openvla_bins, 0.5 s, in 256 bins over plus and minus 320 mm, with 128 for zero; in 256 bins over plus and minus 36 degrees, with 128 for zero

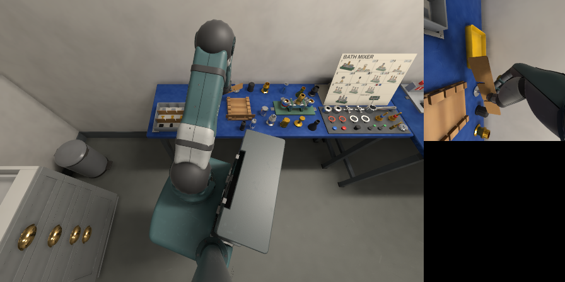R 108 -313 990, 57 11 81, -45 -79 42, 0, tips 15 40 123, 21 54 126, 4 55 125. Base. Head -71 62. Camera 856, 0 -47 -88

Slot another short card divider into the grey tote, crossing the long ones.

128 128 128 128 128 128 0 128 128 128 128 128 128 128 128 128 68 120 183 128 128
